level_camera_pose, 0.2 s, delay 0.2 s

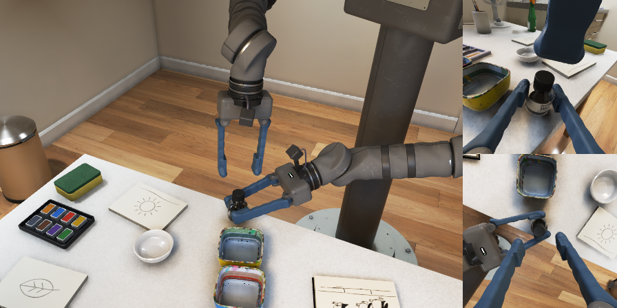R 14 535 664, -6 99 -12, -98 -8 -17, 55. L 5 637 646, -92 25 -30, -28 10 95, 36. Camera 671, 0 60 80, 100 1 0
R504634416494599488402492483055 L501659411408525470472510595036

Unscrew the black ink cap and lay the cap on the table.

R504634415494599487402492483055 L501659411408525470472510595027
